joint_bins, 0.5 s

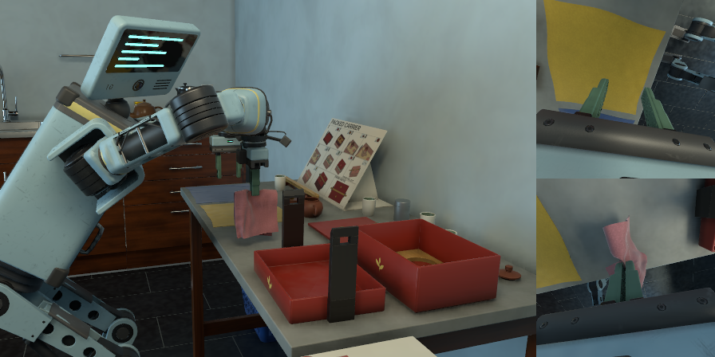R joints -20 137 66 109 114 -83 59, 486 -208 148, 1 0 -100, 0 -100 0, 3. L joints 133 20 -81 100 101 -100 -8, 470 42 142, 0 1 -100, -100 0 0, 50. Torso joints 301. Base. Camera 141 -1481 479, 28 93 -22, 96 -29 1

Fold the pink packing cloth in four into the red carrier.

135 121 124 131 131 126 144 4 128 128 128 128 128 128 128 117 128 128 128 128
